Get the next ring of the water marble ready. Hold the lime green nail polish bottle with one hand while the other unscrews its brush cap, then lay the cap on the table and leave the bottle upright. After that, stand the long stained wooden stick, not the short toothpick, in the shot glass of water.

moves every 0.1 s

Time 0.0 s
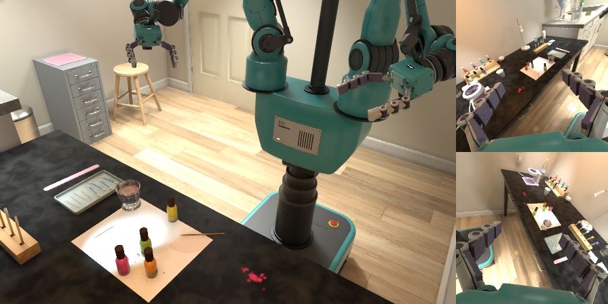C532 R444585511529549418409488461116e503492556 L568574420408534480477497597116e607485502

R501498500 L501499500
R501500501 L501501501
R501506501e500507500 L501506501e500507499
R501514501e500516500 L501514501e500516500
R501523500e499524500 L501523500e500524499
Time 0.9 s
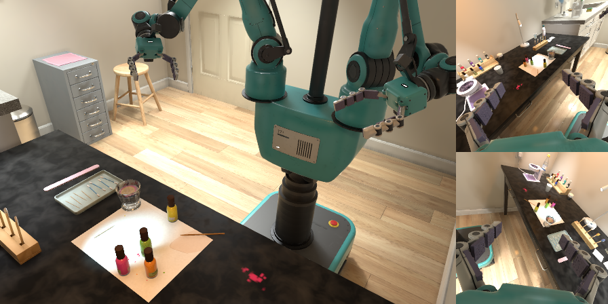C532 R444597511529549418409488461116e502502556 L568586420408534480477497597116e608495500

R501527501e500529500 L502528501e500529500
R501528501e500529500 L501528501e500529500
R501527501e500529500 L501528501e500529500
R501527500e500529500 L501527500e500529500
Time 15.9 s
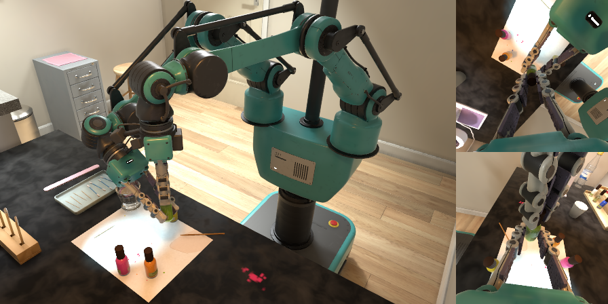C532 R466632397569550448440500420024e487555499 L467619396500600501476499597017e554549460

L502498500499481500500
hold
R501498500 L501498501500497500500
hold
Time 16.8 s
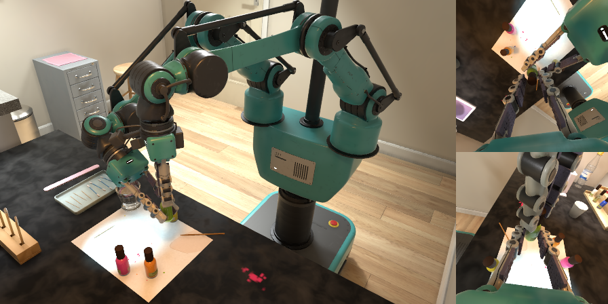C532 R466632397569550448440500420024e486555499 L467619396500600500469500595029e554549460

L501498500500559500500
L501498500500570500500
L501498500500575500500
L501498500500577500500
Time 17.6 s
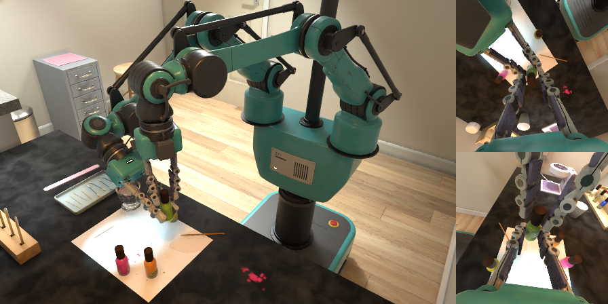C532 R466632397569550448440500420024e486555499 L467619396500600500592500539029e553549460

L501498500500578500500
L501498500500578500500
L501498500500578500500
L502498500500578500500
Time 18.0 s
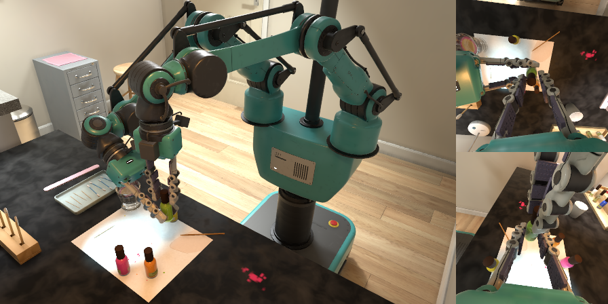C532 R466632397569550448440500420024e486555499 L467619396500600500591500459029e553549460

L502498501500578501500
L502498501500578501500
L501498501500578500500
L501499500499578500500
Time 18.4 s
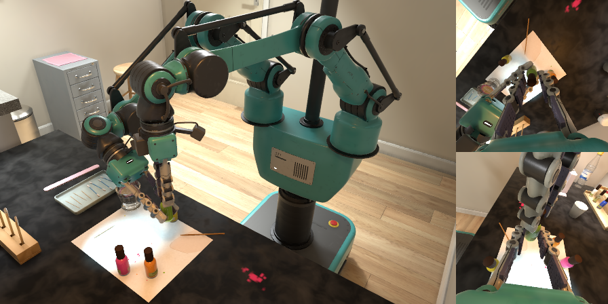C532 R466632397569550448440500420024e486555499 L467619396500600500532500405029e554548460

L501499500499576500500
L501499500500567500500
L501498501500554500500
L501498501500535500500
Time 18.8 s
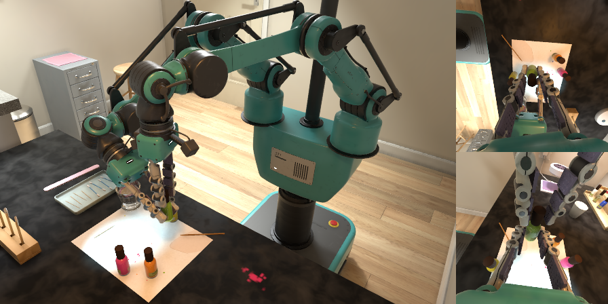C532 R466632397569550448440500420024e486555499 L467619396500600500460500408029e554549460

hold
hold
L501498500500502500471
hold
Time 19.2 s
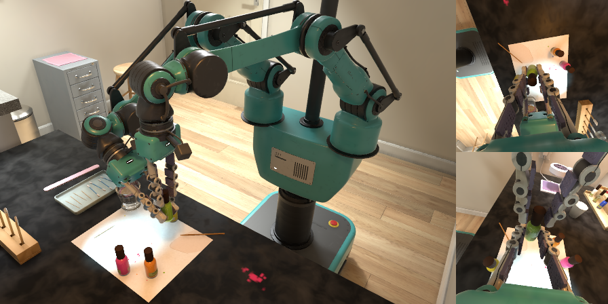C532 R466632397569550448440500420024e486555499 L467619396500600500446500416029e554549460

hold
hold
hold
hold
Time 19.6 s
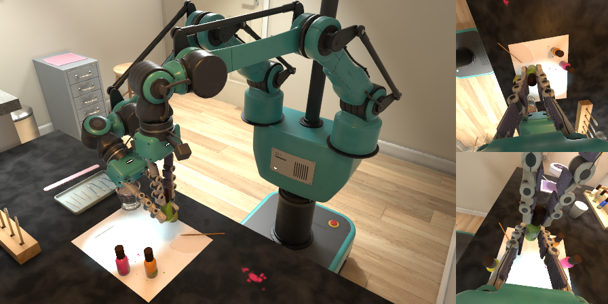C532 R466632397569550448440500420024e486555499 L467619396500600500446500416017e553549460

L502498501500498500500
L502498501500489500500
L502498501500476500500
L501498500500457500500
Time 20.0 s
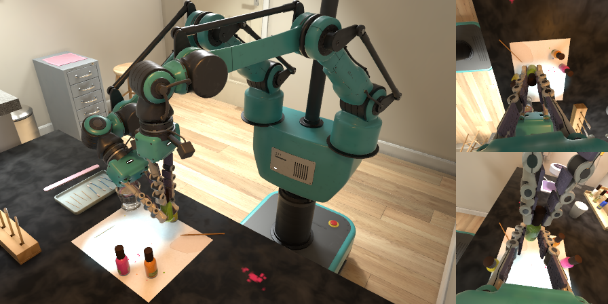C532 R466632397569550448440499420024e486555499 L467619396500600500458500409017e554549460

L501499500500441500500
L501499500500430500500
L501499500500425500500
L501498500500423500500
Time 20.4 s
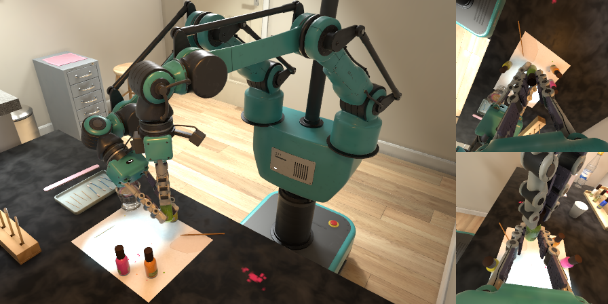C532 R466632397569550448440500420024e486555499 L467619396500600500518500402017e553549460

R501498501 L501498500500423500500
L501498500500422500500
R501499501 L502499500500422500500
L502499500500422500500
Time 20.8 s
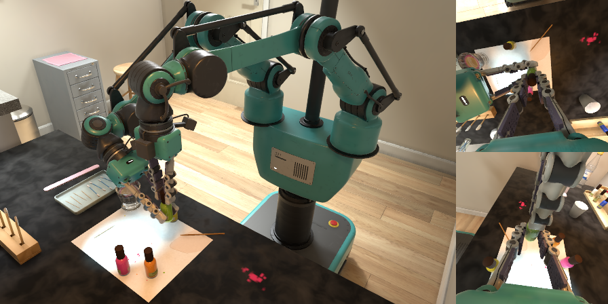C532 R466632397569550448440500420024e486555499 L467619396500600500584500446017e553549460

L502499500499422500500
L502498500499422500500
L501498500500422500500
L501498500500422500500
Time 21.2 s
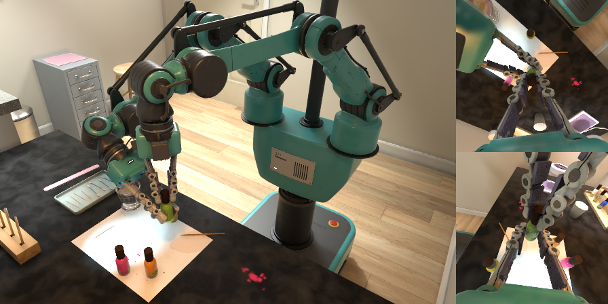C532 R466632397569550448440500420024e486555499 L467619396500600500594500534017e554549460

L502498500500422500500
L502498500500422500500
R500499501 L502498500500422500500
R500500501 L502498500500421500500
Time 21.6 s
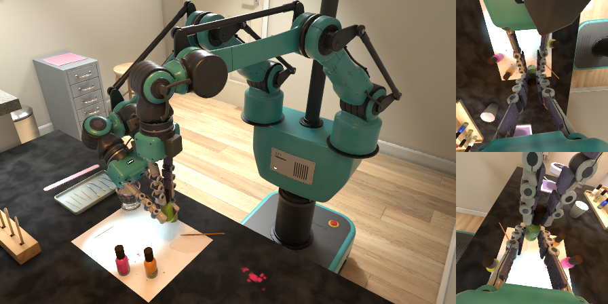C532 R466632397569550448440500420024e486555499 L467619396500600500539500592017e554549460

R500502501 L502499500500423500500
L502498500500433500500
R500502500 L502498500500446500500
L502497500500465500500
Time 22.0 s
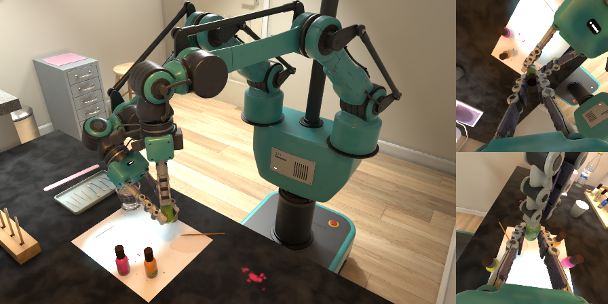C532 R466633397569550448440500420024e486555499 L467619396499600500471500596017e554549460

L502498500
hold
hold
hold
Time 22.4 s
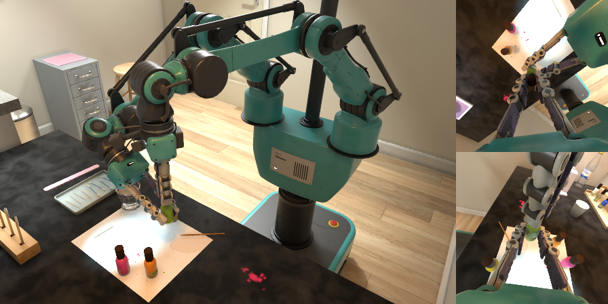C532 R466634397569550448440499420024e486556499 L467619396499600500460500592017e554549460

hold
L502491501
L502483501
L502470501
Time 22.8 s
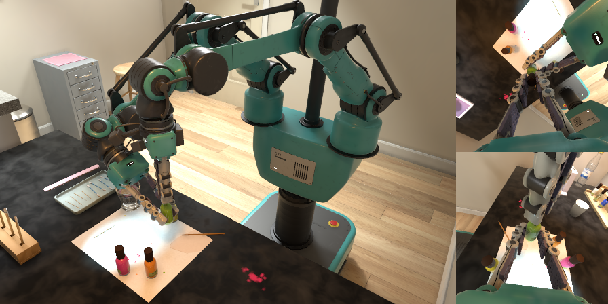C532 R466634397569550448440500420024e486556499 L467617396500600500460500592017e554548460

R501498501 L501461501
L502460500499500501500
L503466498499500502500
R499498499 L506478494497500507500
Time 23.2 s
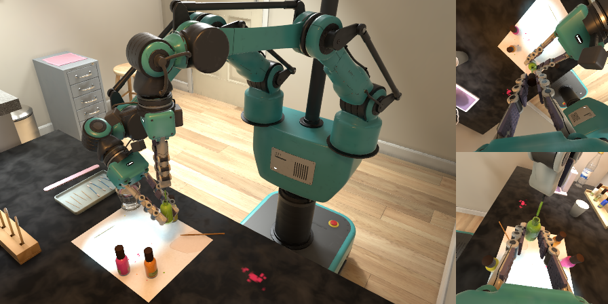C532 R466634397569550448440500420024e486556499 L467607396499600500460500592017e554548460

R496498497 L510489490495500512500
R487498493 L514501485492500518500
R479499489 L518510482490500521500
R472504485 L519519480489500523500
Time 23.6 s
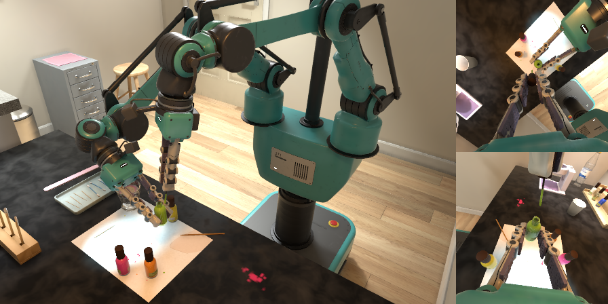C532 R461634395569550448440500420024e484558498 L470606391481598492460500592017e564538464

R470510483 L520526479489500524500
R474520486500501500500 L520531479489500524500
R482527491 L521532479489500524500
R490533495 L521533479489500524500
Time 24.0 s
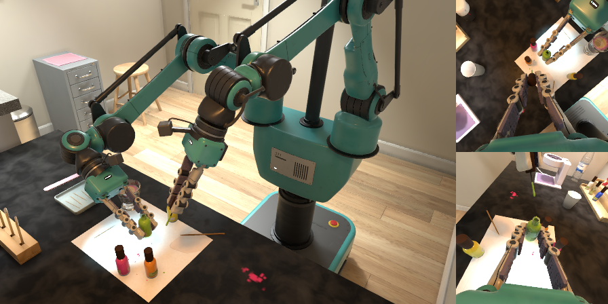C532 R453640391569550448440500420024e479570495 L476616384457588481461500592017e575530468

R496535498 L521532480489500525500
R499534499 L521533479489499525500
R501529500 L521533479489499524500
R501522501 L521533479489499524500
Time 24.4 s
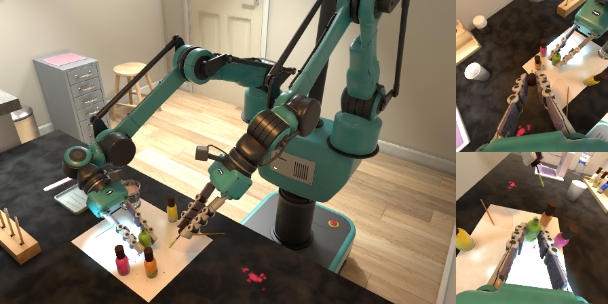C532 R453650390569550447439500420024e477577493 L482627378435571472460500592017e580529466

R501515501 L521532479489500524500
R501509501 L521532479489500524500
L521532479489500523500
R501501500 L520533480490499523500
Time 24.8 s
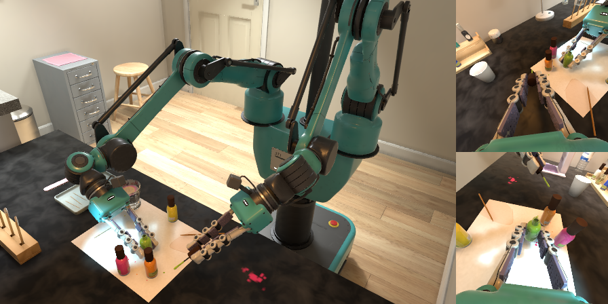C532 R453654390569550448439500420024e476579492 L487636372421551466460500592017e578536454

L519533481490499522500
L517532484492499518500
L513530489494500513500
L508527494497500508500
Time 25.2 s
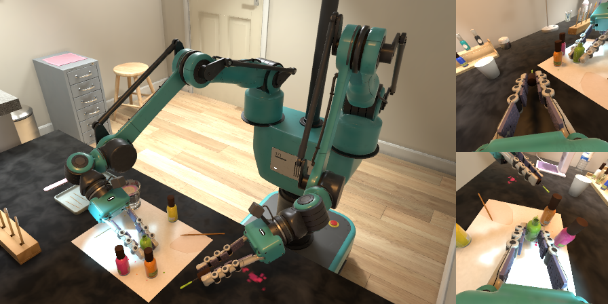C532 R453654390569550448439500420024e476579492 L492648366412529461459500591017e574550439

L504524497
L502518499
L501513500
L501507501
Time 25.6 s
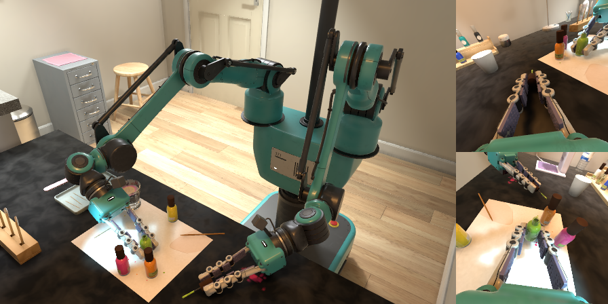C532 R453654390569550448440500420024e476580492 L493654365412527461459500591017e573558434

R500499501500500500517 L500503501499500500517
hold
hold
hold
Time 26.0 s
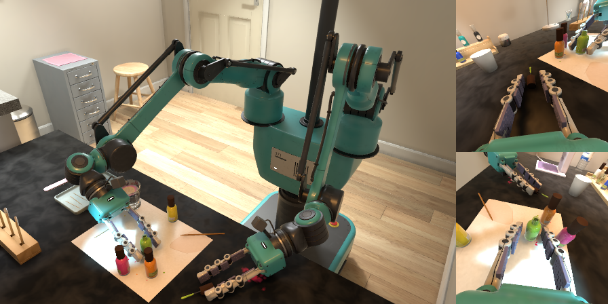C532 R453654390569550448440500420042e476580492 L493655365412526461459500591034e572559434

hold
hold
hold
hold
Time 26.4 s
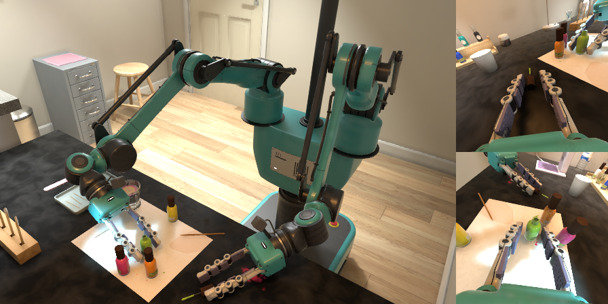C532 R453654390569550448440500420042e476580492 L493655365412526461459500591034e572559434

hold
hold
hold
L500499501
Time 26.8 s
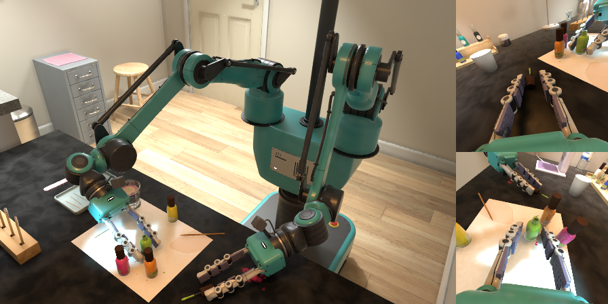C532 R453654390569550448440500420042e476580492 L493655365412526461459500591034e572559434

hold
hold
R498494503 L500490501
R494490506 L501481502500500500496
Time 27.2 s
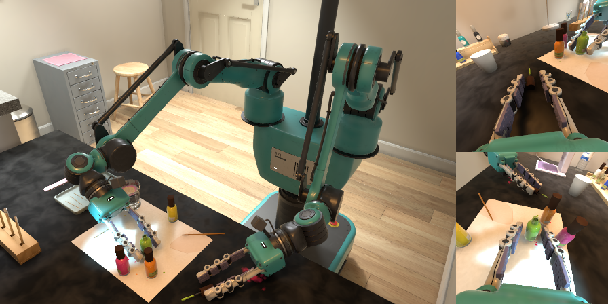C532 R452654390569550448440500420042e476580492 L492654365412526461459500591034e572559434

R488482511 L501469509501502498500
R483475517500500500505 L502464519501505496491
R484471527 L504470536502509492500
R488471537500500500508 L506482552503513488496
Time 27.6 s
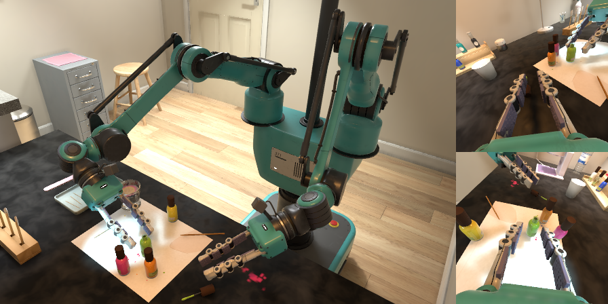C532 R448647396569550448439500420046e475576495 L493645372411531466465501594022e575549440

R497475548 L507495564504516485500
R507479555500500500503 L508502571504518483496
R513483560 L508506572504518483500
R517485561500499500503 L508506568504517484496
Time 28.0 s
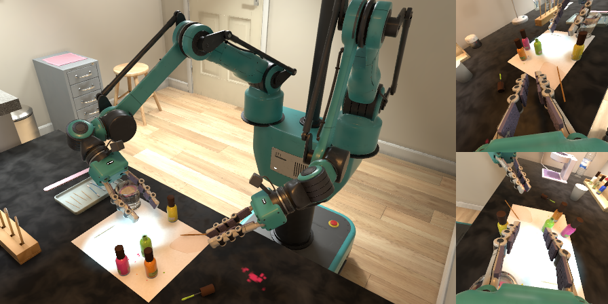C532 R449641412568550447439500421056e476563503 L495645393414547483482502598013e579539450

R519486562 L507505556504514487500
R519487562500499500503 L505503540503511490500
R520487563 L503502524
R519487562500499500503
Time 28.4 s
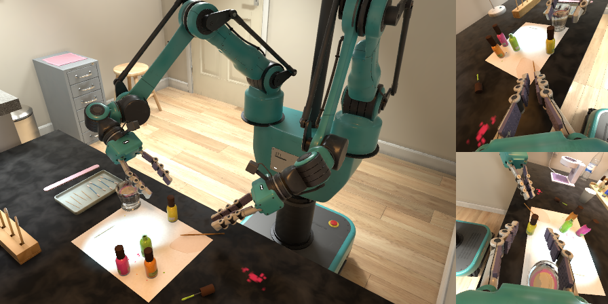C532 R455638431568550447439499421062e480550512 L497647405418557494493500600012e580535456

R520487562
R519487562501499500504
R519487562
R519488560501499500503 L501498500
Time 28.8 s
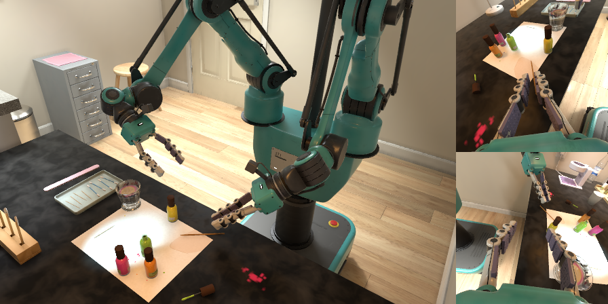C532 R461634450568550447439500421069e485540522 L497647406418557495494500600012e580534456

R516490551
R513492540
R508494525
hold
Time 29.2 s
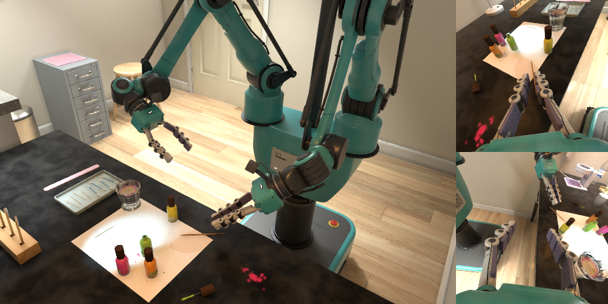C532 R464632461569550447439500421069e489535529 L497647406418557495494500600012e580534456

hold
hold
hold
L501502501
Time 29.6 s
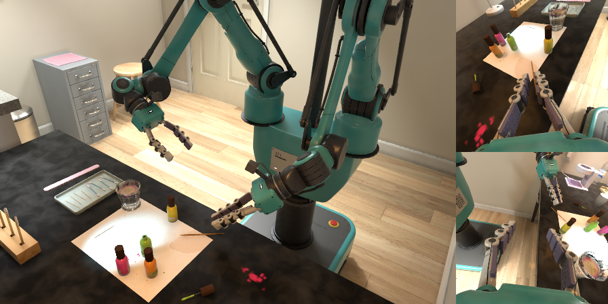C532 R464632462569550448440500420069e489535529 L497647406418557495494500600012e580534456

L501506501
L501513500
L501518500
L501519500
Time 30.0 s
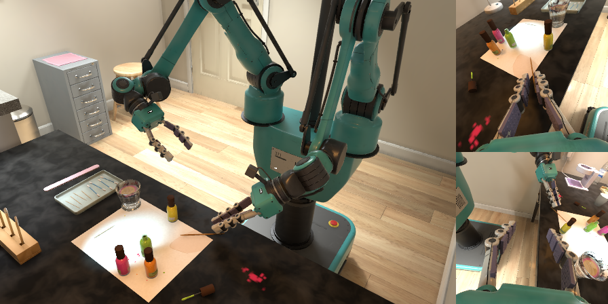C532 R464632462569550448440500420069e489535529 L497650406418557495494500600012e578537453

L501517501
L501511501
L501507501
hold
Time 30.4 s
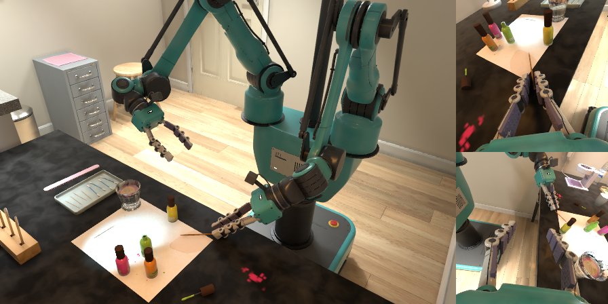C532 R464632462569550448440500420070e489535529 L497655406418557495494500600012e576540450

hold
hold
L501500500500500499494
L501500500500500499494
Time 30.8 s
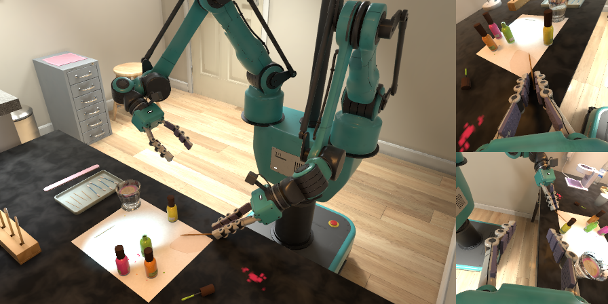C532 R464632462569550448440500420069e489535529 L497655406418557495494500600012e576540450

L501500500500500499494
hold
hold
hold
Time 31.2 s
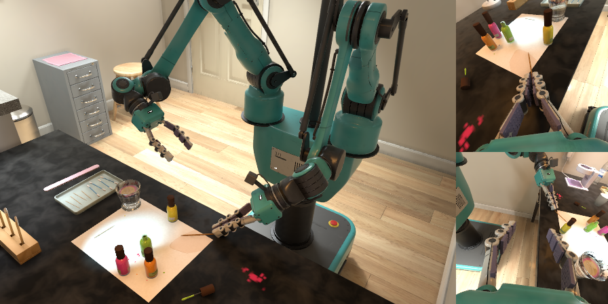C532 R464632462569550448440500420069e489535529 L497655406418557495494500600003e576540450

L501494500
L501486500
L501470500500500498500
L501456501500501496500
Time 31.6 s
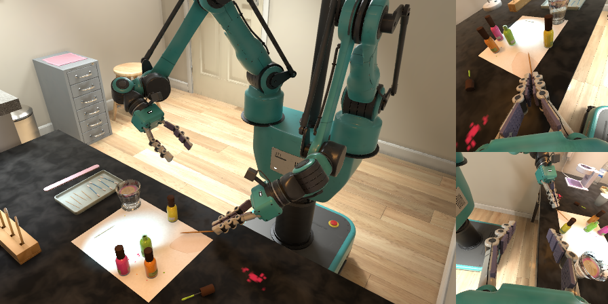C532 R464632462569550448440500420070e489535529 L497651405419558495494500600003e577538452

L501443501501501491500
L501436502501502487500
L496433504501502483500
L489433507501502481500
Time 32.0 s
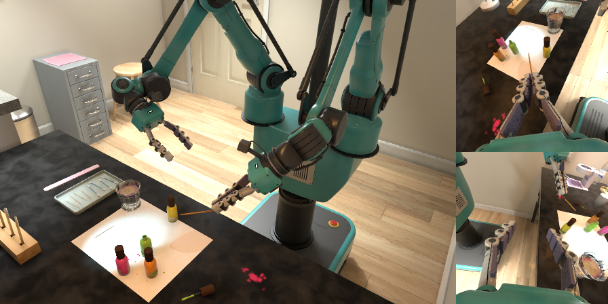C532 R465632462569550448440500420069e489535529 L496633406428569498496500600003e586526469

L476439513501502480500
L463448519501503480500
L452463524501503480500
L446477526501503480500
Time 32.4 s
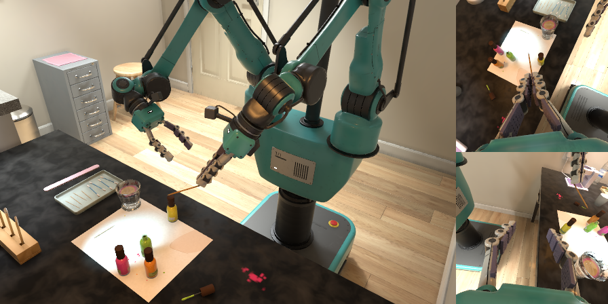C532 R465632462569550448440500420069e489535529 L487619410443582500499499600003e589522479

L443489527501502480500
L443495527501502481500
L443497527501502481500
L443498527501503481500
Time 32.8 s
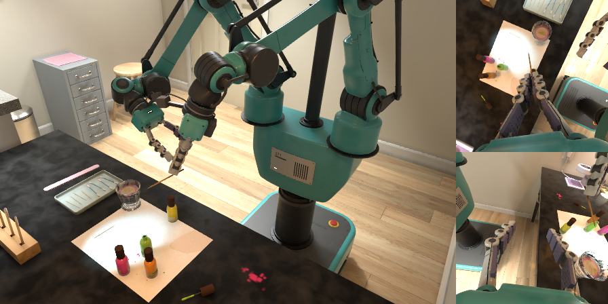C532 R464632462569550448440500420069e489535529 L470616418462592502501498600003e577527477

L443498527501503480500
L444499527502503480500
L447499525501502482500
L453499523501502484500
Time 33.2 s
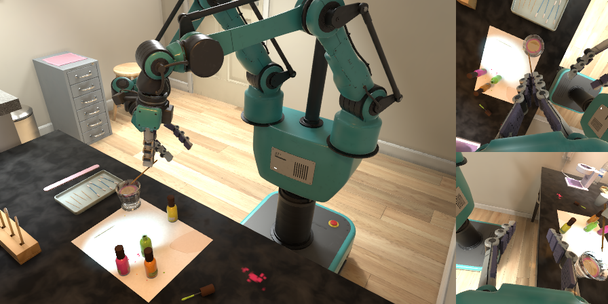C532 R464632462569550448440500420069e489535529 L452616427483598504503496600003e557539473

L466499518501502488500
L479499512501501492500
L490499507
hold
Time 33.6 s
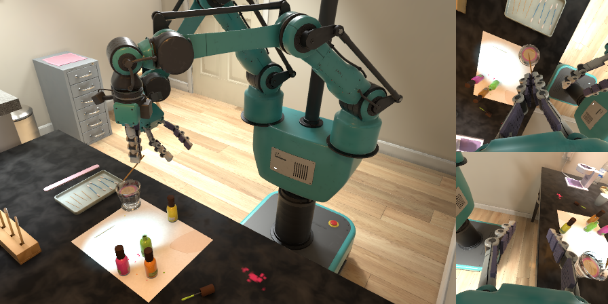C532 R464632462569550448440500420069e489535529 L443616431494600505504495600003e545550472

hold
hold
hold
hold
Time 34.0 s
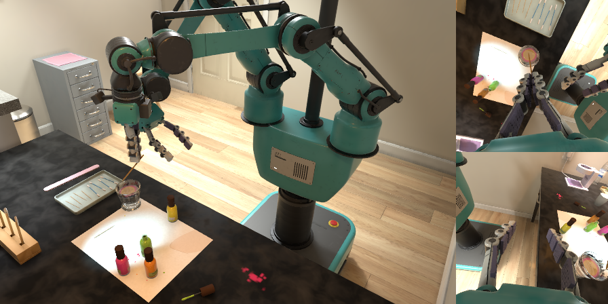C532 R464632462569550448440500420069e489535529 L442616432495600505504495600003e544551472

hold
hold
L502498499
hold
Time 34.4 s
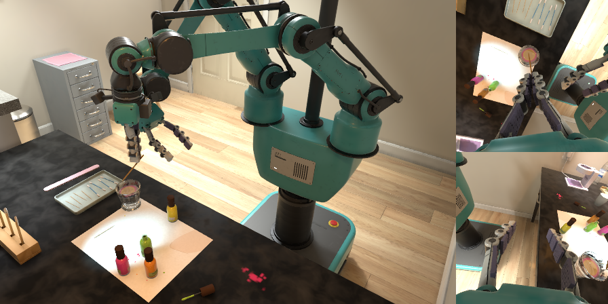C532 R464632462569550448440500420069e489535529 L442616431494600505504495600003e545551472

hold
L502502500
L502508500
L501517500
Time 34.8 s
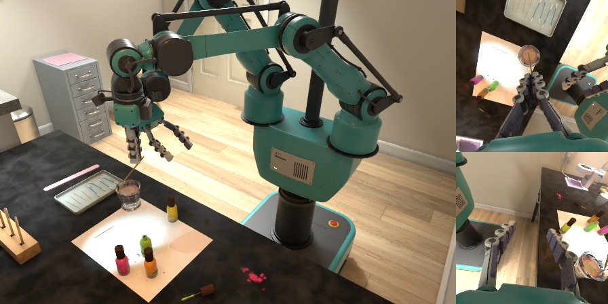C532 R464632462569550448440500420069e489535529 L443617431494600505504495600003e545551471

L501526499
L501532499500500501500
L501534499
L501530500
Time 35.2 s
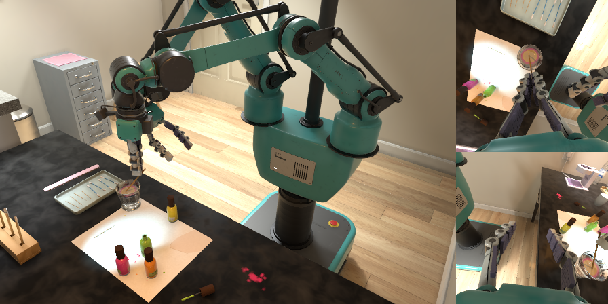C532 R464632462569550448440500420069e489535529 L442627431494600505504495600003e544552471

L501523500
L501515500
hold
hold
